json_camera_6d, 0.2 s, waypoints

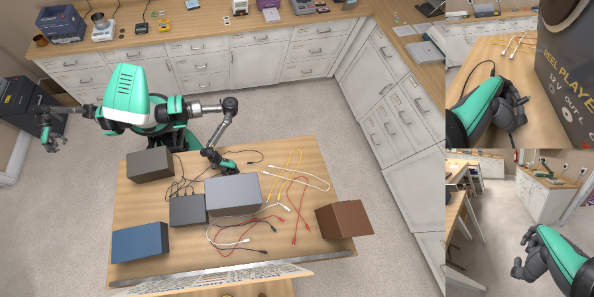R -906 -5 1129, 46 58 67, -48 80 -36, 17, tips 17 25 106, 17 69 107, 6 44 74, -10 40 66, -22 39 60. L 50 167 1150, 14 83 54, -97 21 -7, 4, tips 17 -32 107, 18 -59 108, 7 -43 74, -10 -40 66, -22 -39 59. Base. Camera 1110, -5 -42 -90
{"right": {"position": [-0.906, -0.005, 1.129], "rotation": [0.744, 0.153, -0.651, -0.481, 0.798, -0.363], "gripper": 0.017, "thumb": [0.017, 0.025, 0.106], "index": [0.017, 0.069, 0.107], "middle": [0.006, 0.044, 0.074], "ring": [-0.010, 0.040, 0.066], "little": [-0.022, 0.039, 0.060]}, "left": {"position": [0.050, 0.167, 1.150], "rotation": [0.173, 0.517, -0.838, -0.974, 0.214, -0.069], "gripper": 0.004, "thumb": [0.017, -0.032, 0.107], "index": [0.018, -0.059, 0.108], "middle": [0.007, -0.043, 0.074], "ring": [-0.010, -0.040, 0.066], "little": [-0.022, -0.039, 0.059]}, "base": [0.000, 0.000, 0.000]}

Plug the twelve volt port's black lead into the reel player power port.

{"right": {"position": [-0.906, -0.005, 1.129], "rotation": [0.744, 0.153, -0.650, -0.481, 0.798, -0.363], "gripper": 0.017, "thumb": [0.017, 0.025, 0.106], "index": [0.017, 0.069, 0.107], "middle": [0.006, 0.044, 0.074], "ring": [-0.010, 0.040, 0.066], "little": [-0.022, 0.039, 0.060]}, "left": {"position": [0.050, 0.166, 1.150], "rotation": [0.173, 0.517, -0.839, -0.974, 0.213, -0.070], "gripper": 0.000, "thumb": [0.017, -0.033, 0.107], "index": [0.018, -0.056, 0.108], "middle": [0.007, -0.043, 0.074], "ring": [-0.010, -0.040, 0.066], "little": [-0.021, -0.039, 0.060]}, "base": [0.000, 0.000, 0.000]}
